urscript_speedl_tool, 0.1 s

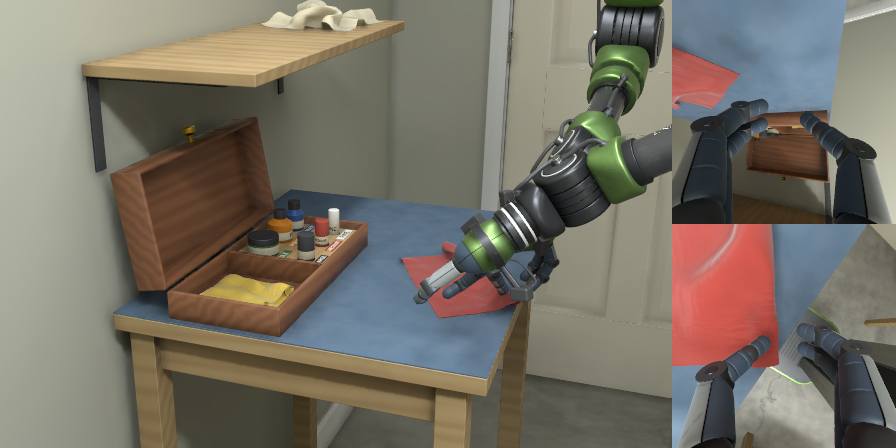R 282 526 1222, 0 91 41, 93 -15 33, 29, tips 0 -24 146, 12 22 147, -12 22 147. L 135 472 1071, -50 72 48, -69 0 -73, 35, tips 0 27 145, 12 -25 147, -12 -25 147. Base. Camera 559, 0 33 94, 100 0 0

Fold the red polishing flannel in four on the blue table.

speedl(in_tool([0.000, 0.000, 0.000, 0.00, 0.00, 0.00]), a=5) # right
rq_move(196) # right
set_thumb([0.000, 0.000, 0.000]) # right
set_index([0.000, 0.000, 0.000]) # right
set_middle([0.000, 0.000, 0.000]) # right
speedl(in_tool([0.000, 0.000, 0.000, 0.00, 0.00, 0.00]), a=5) # left
rq_move(184) # left
set_thumb([0.000, 0.000, 0.000]) # left
set_index([0.000, 0.000, 0.000]) # left
set_middle([0.000, 0.000, 0.000]) # left
set_base([0.000, 0.000, 0.00])
